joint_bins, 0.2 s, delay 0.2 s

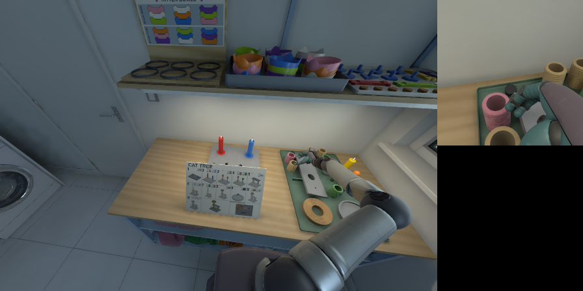R joints 57 81 48 57 -8 20 -9, 721 -294 117, 30 51 -81, 86 -50 0, 66, tips 14 6 124, 24 87 125, 6 88 125, -10 40 66, -21 39 60. Torso joints 770. Base. Camera 25 160 861, 72 8 -69, 11 -99 0

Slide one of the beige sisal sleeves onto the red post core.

127 128 128 128 128 128 129 177 128 128 128 128 128 128 128 128 128 128 128 128 128 128 128 128 128 128 128
